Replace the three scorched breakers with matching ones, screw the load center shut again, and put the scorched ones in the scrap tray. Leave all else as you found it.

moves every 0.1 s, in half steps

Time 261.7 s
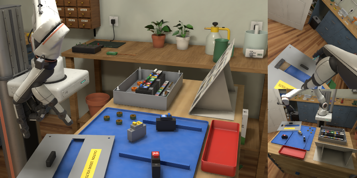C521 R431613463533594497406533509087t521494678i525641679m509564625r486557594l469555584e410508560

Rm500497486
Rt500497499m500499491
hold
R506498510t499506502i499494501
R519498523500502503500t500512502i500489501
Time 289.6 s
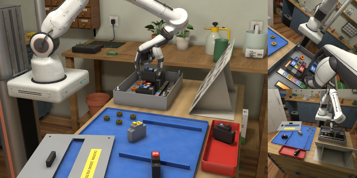C521 R516619612500600498405500530046t523520677i523611678m509564589r485561580l469559572e455516609

R496528498512500493500t502542490i503459490
R493530498515500490500
R493530498515500487500
R496528501
hold
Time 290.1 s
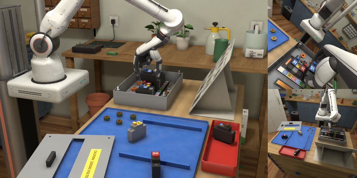C521 R516621610508599508405505530046t524520676i521610677m509564589r485561580l469559572e450512606

Rt501540492i504462492
Rt501539492i504463492
R500516506t501538492i504464492
R498506504t501538493
R497494500i504465493
R500488503500502503500
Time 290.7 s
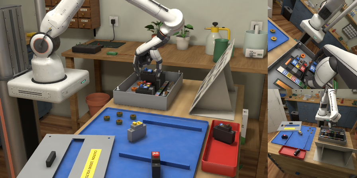C521 R516621610507599508405505530046t523520676i522610678m509564589r485561580l469559572e450512606

R504486505501502507500
R501484502507500505500t501535493i503465492
R497480497510500499500t501534494i503465493
R496480495510500497500i503466493
R497486497
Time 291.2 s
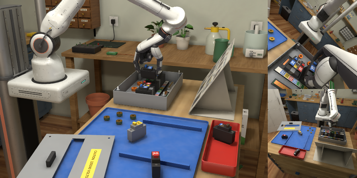C521 R516616611505599514405501530046t522520677i522611678m509564589r485561580l469559572e451512605

R497492497502500499500
hold
R496496498t503535493i503465492
hold
hold
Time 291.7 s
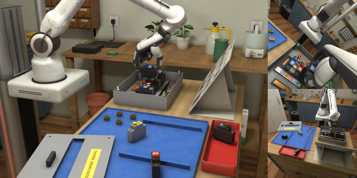C521 R516615611506599514405501530046t522520677i522611678m509564589r485561580l469559572e450512605

Rt503537493i504463492
R499500498498502501500
R500510503485504504500
R501520504474504509500
R500520503484502506500
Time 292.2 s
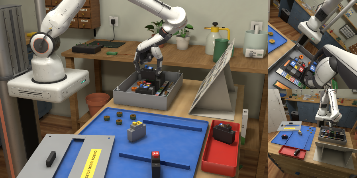C521 R516618610502600504405501532046t523520677i522611678m509564589r485561580l469559572e452514607

R497516497502500499500
R494510492512500495500
R495506494515500493500
R496506495515500493500
R496508495515500496500t502536493i503464492
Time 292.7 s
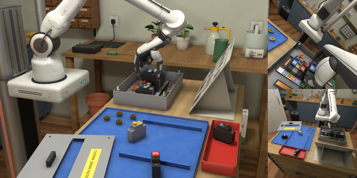C521 R516621610505599510405501532046t524520677i522611678m509564589r485561580l469559572e452513604

R497508497510500497500
R497510497507500499500t501537492i504463491
R497508500t501538492i505462491
R497508497
Rt501539491i505460490
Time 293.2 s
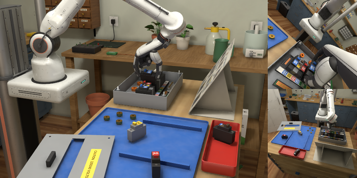C521 R516621609507598517406501533046t524521677i521611678m509564589r485561580l469559572e451513603

R496508498t501540491
R497510500497500503500
R500510503494500502500
R499512508490498503500t502539492i504461491
R500514513485498504500
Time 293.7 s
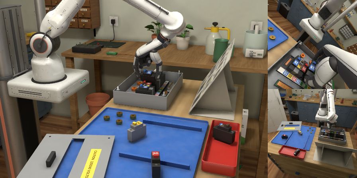C521 R515622608507599513406502533046t523521676i521611678m509564589r485561580l469559572e451513604

R502516514481500503500
R500518516480500501500t501537493i505463492
R500520513487500500500
Rt500537493i504465493
hold
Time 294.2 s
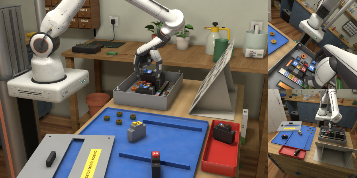C521 R516622609505600501406505533046t524520677i522610678m509564589r485561580l469559572e452513607

Rt501539492i504463492
R500516506
R500506503500500500500
R499494498
R500490500503500503500
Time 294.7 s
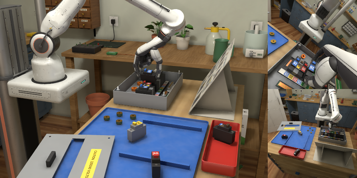C521 R516621610505600502406504533046t523520677i522610678m509564589r485561580l469559572e451513607

R504486505502500506500
R502484506497500505500
R500482506491500505500
R498482504491500502500
R500484503494500502500
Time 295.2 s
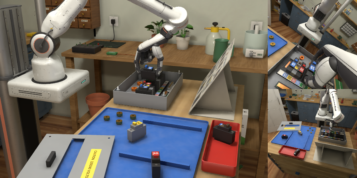C521 R516617611500600499405501533046t523520677i522611678m509564589r485561580l469559572e453514608

hold
R497496500
hold
hold
R496504498t503537492
R496510498502500499500
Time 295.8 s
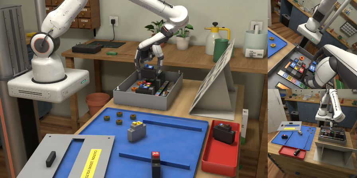C521 R516617611499600498405500533046t523520677i522611678m509564589r485561580l469559572e453515608

R496514498505500496500
R495512497509500495500
R495510494513500494500
R496512495515500496500
R496512495515500496500
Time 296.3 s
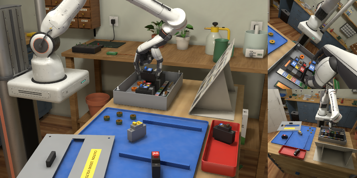C521 R516619610503600506406501533046t524520677i522611678m509564589r485561580l469559572e452514606

R497512497513500494500
R497512500510500497500
R497514500506498498500
R497512500
R498510501502500499500
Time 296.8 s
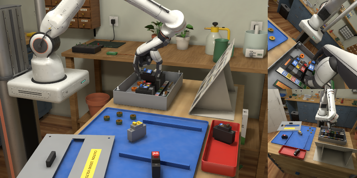C521 R515620609506599514405501532046t524520676i523611678m509564589r485561580l469559572e451513604

R498510501
R497512500
R498512504496500501500
R500514506491500502500
R501514510487500503500t502537493i503464492
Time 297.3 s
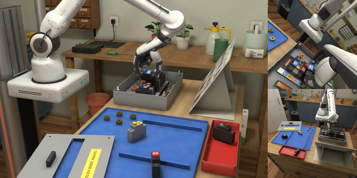C521 R515621608506599512406501533046t524520676i522611678m509564589r485561580l469559572e451513604

R502516514484500503500
R501514517483500501500
R503514519482500500500t498537493
R501510517489500499500
hold
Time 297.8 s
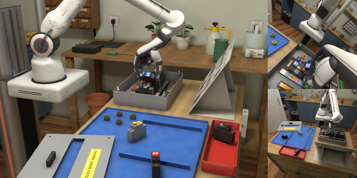C521 R515622609504600498405504532046t527520677i523610678m509564589r485561580l469559572e452514608

hold
R498500504t498538492i503463491
R497492500500500500500
R501484504503500503500
R503476510505502506500
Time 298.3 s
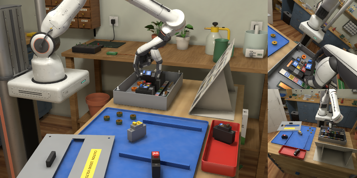C521 R516621610503600499405503532045t523521677i523610678m509564589r485561580l469559572e452514608

R502476509500502506500t503537493i503464492
R502478506493500504500
R500482506491500502500
R498486501494500502500t503536493i502465492
R497490500
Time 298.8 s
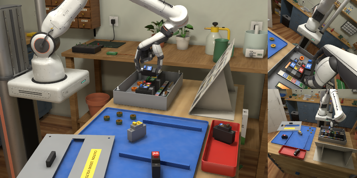C521 R516616611500600495405501532046t523520677i523611678m509564589r485561580l469559572e453514609

R499494498498500501500
hold
Rt502535493i504466493
Rt502534493i505467493
Rt502534494
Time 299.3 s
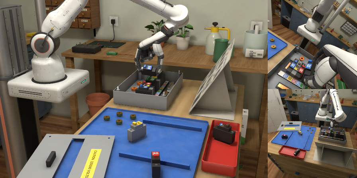C521 R516615611498600494405500532046t524520677i520610678m509564589r485561580l469559572e454515609

R496496498t501533494i504468494
R495486491497492500500t501535493i503466493
R495476478494480500500t502537493i503464492
R494472455489458496500
R489472431483438496500
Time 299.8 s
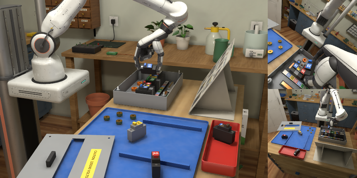C521 R516612608500600492402502522046t524520677i520611678m509564589r485561580l469559572e451513610

R483470415478424492500t502535493i505466493
R483468405475416489500
R482466400476414487500t501534493i504467493
R482468400479416484500
R483470405483420480500t502536493i504465492
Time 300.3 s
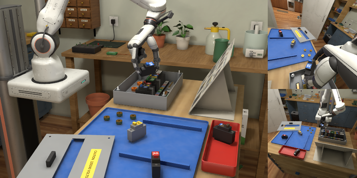C521 R514605583522596481414510449046t524520677i521611678m509564589r485561580l469559572e427498611

R482470408488424479500
R482472416492432481500t501535493i504466493
R483476420493438482500
R485478426496442483500
R487480432499446483500
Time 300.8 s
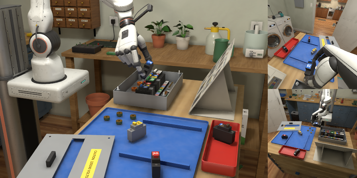C521 R512598561547588498467516407046t524520677i520611678m509564589r485561580l469559572e395491609

R490482438500452484500t501534493i505467493
R493486445500462487500
R498490454499470490500t501533494i505468494
R499494462499476490500
R501498467499482493500t501534494i505467493
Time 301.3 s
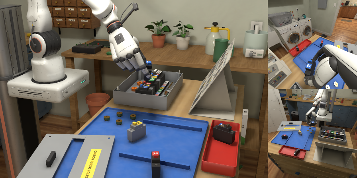C521 R511594548553582520508518402046t524520677i521611678m509564589r485561580l469559572e389492612

R501500473499486493500
R502500475499486493500t501535493i504465492
R502500475498488494500t501536493i503464492
R503502476499488496500t502538492i503463491
R503504479499488496500
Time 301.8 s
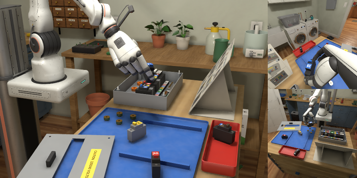C521 R513595541554579528524517404046t524520677i521611678m509564589r485561580l469559572e394491609

R503506476499490496500
R505506478499490496500t502536493i504464492
R508508475498488494500t502535493i504465493
R511510473496486493500
R514516470496484493500t502534493i505467493
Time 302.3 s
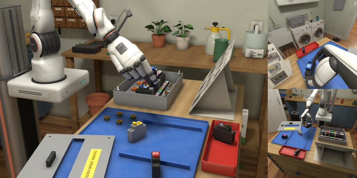C521 R515597534554578533536515408046t524520677i520611678m509564589r485561580l469559572e401492603

R519520466496482493500
R523528459495482491500t502532494i505468494
R530536454493480488500
R536544446493478485500t502533494i504466493
R541550440491476484500
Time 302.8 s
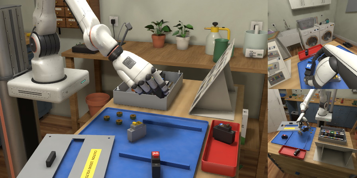C521 R523607523553575540554506416046t524520677i521611678m509564589r485561580l469559572e414497586

R534550448493480485500t502535493i504465492
R520544468495488491500
R507528489498496494500
hold
R500500503
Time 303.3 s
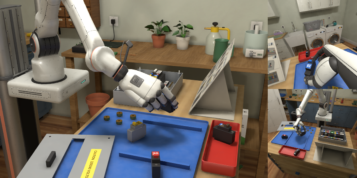C521 R528616515553573543564499423046t524521677i521611678m509564589r485561580l469559572e422505572

hold
hold
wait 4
R497498503
R498498504
hold
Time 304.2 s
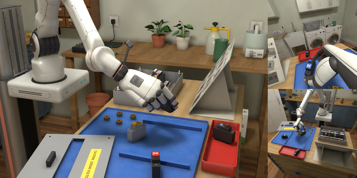C521 R528617515553573543563499423046t524521677i521611678m509564589r485561580l469559572e422505572

hold
hold
R498514501
R500532500
R500548500
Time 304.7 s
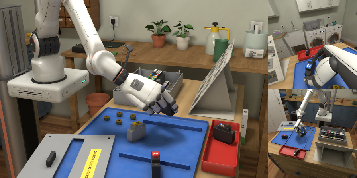C521 R528620515553573543563499423046t524521677i521611678m509564589r485561580l469559572e424506571

R500554500
R500558500
R498556501
R498548501
R497538500
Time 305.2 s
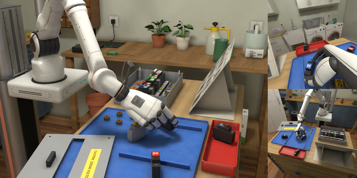C521 R529636515553573543564500423046t524521677i521611678m509564589r485561580l469559572e429514563

R497528500
R498518501
hold
R497500503
hold
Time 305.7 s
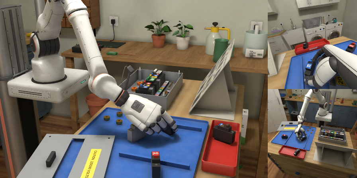C521 R529640515553573543563499423046t524521677i521611678m509564589r485561580l469559572e431516561

hold
Rt502526496i503474496
Rt501509499i501491499
Rt500499500i500501500
Rt500499500i500501500
R497494503t500498500i500501500
R497488503t500498500i500502500
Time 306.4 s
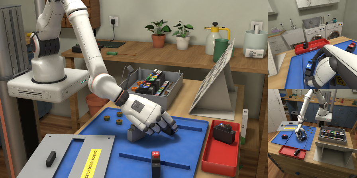C521 R528640515553573543563499423050t524518677i521613678m509564589r485561580l469559572e431516561

R497472500t500495500i500505500m500499503r500499502l500499502
R497456500t498491500i500511500m500499508r500498506
R498440501i500509500m500497511r500498505l501497507
R500436503m500498510r500498509l501499504
R500436503m500500508l501498507
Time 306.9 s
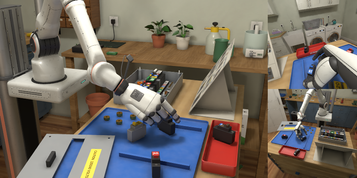C521 R528628515554573543563499422062t522509677i521624678m509561600r486558586l469557578e427510567

R498444501t499500500r500499507l501499506
R498464501m500501503r500500503
Rr500500502
Rr500500501
Rl500500501
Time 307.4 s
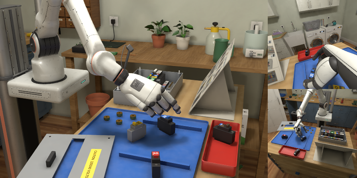C521 R528620515553573543563499422063t521509677i521624678m509562605r486557593l470556584e424506570

R498498501498500501500
R501496504489500515500
R504494507479502525500l501500500
R505490509475502532500
R502492509475502532500
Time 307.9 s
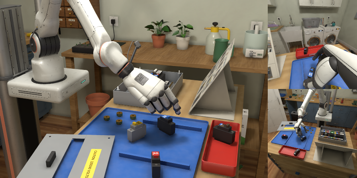C521 R528621516541585533562500422063t521509677i521624678m509562605r486557594l470556584e424503577

R504492505479502525500
R504494505483502520500
R503496503486502517500
R503496503489500515500
R501496504490500513500
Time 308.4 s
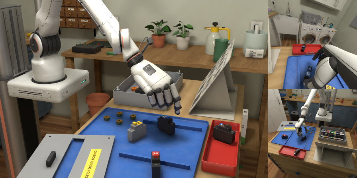C521 R529620516525595519561500421063t521509677i521624678m509562605r486557594l470556584e425502582

R500498503492500512500
R500496503491500511500
R500498503489502512500
R501498504489502515500
R501498504487502516500
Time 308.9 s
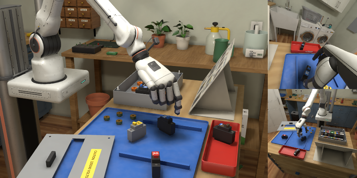C521 R529620516516598511560500420063t521509677i521624678m509562605r486557594l470556584e426501585

R501498502486502517500
R503496503485500520500
R503496503489500517500
R501498502492502509500
hold
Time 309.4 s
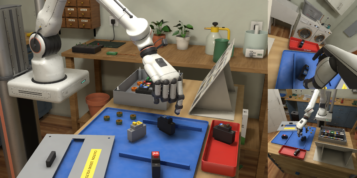C521 R530620516501600500559500419063t521509677i521624678m509562605r486557594l470556584e430502587

hold
hold
hold
R498514501501498502500
R498532501
R498548501500498500500
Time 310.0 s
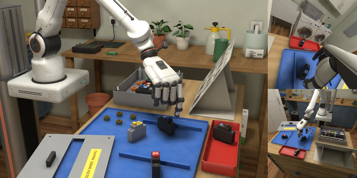C521 R529622516500600500560501420063t521509677i521624678m509562605r486557594l470556584e432504586

R498552504
R497552503500498500500
R498546501t500503500i500497500
R497534500t500505500i500495500
R498522501
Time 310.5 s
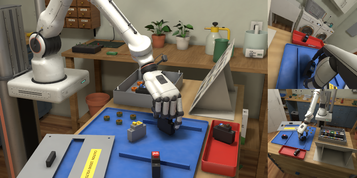C521 R529637517499600501561501421060t521511677i521621678m509562605r486557594l470556584e437508582

R498508501t500504500i500496500
Rt500504500i501495500
Rt501517499i502483499m500500497r500500497l500500497
Rt500503500i500497500m500500501r500500501l500500501
Rr500500501l500500501
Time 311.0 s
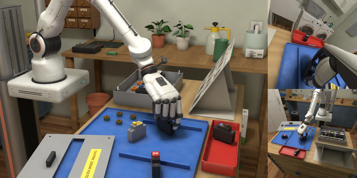C521 R529638517499600500561501421048t522519677i522613678m509562604r486557593l470555584e438508582

Rt500515498i500485498m500500499r500500499l501500500
Rt502532495i503467494m500499495r500500496l501500496
Rt503544490i505456489
Rm500500495r500500496l501501496
Rt503546489i505456488m500500495r500500496l501501496
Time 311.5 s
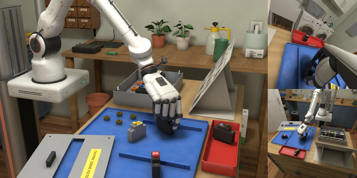C521 R529638517499600500561501421044t522521676i521611678m509562599r486557589l470556580e438508582

Rr500501496
Rt503544489m500500496r500501496l500501497
Rt503542491i505458490m500500496r500501496l500501497
Rt503539492i505461491m500500496r500501496l500501497
R499498498t503536493i505464492m500501496r500501496l500501497
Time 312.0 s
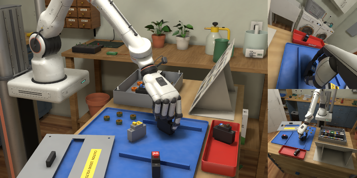C521 R530638517499600500561501421044t521521677i520611678m509561593r486558583l470558575e438508582

Rt502533494i504467494
Rt502531494i504469494m500502498r499502498l500501498
Rt502530495i503470495m500502498l500501499
R497498500i503470494r499502499
Rt502534494i503466493
R498492501t502536493i504463492
R498480501t502537493r500501499
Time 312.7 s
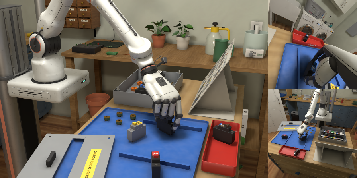C521 R529638516499600500561501421046t521521677i521611678m509564589r486560580l469559572e437508582

R498460501
R498440501
R498436501
R500448500
R500468500t503536493i504464492
